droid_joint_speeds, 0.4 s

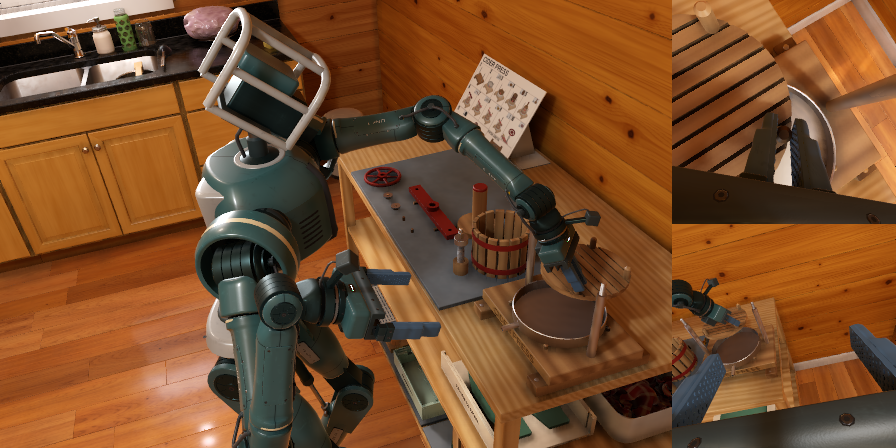R joints 14 44 50 142 -93 95 7, 353 -330 438, 87 39 -31, 41 -91 0, 110. L joints 101 9 -122 63 -85 44 38, 665 43 179, 47 -15 -87, -33 -95 -2, 13. Torso joints 419. Base. Camera 414 -1013 1047, -20 81 -55, 98 17 -10

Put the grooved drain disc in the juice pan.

[0.00, 0.00, 0.00, 0.00, 0.00, 0.00, 0.00, 0.00, 0.01, -0.21, -0.16, 0.34, -0.36, -0.09, 0.71, 1.00, 0.000, 0.000, 0.000, 0.000]
